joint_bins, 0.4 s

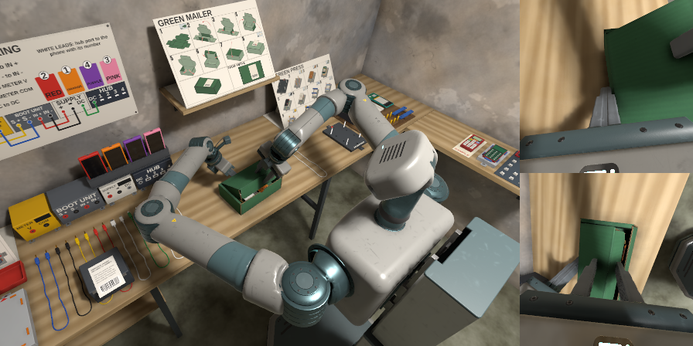R joints 101 22 -95 125 -107 88 10, 550 -33 119, 42 2 -91, -91 -5 -42, 39. L joints 86 27 -90 83 107 -64 -35, 672 11 41, -5 -50 -86, -99 -5 8, 0. Torso joints 597. Base. Camera -64 485 951, 54 -45 -71, -62 -78 2

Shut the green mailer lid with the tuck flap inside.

122 128 134 102 168 125 100 91 128 128 128 128 128 128 128 0 128 128 128 128
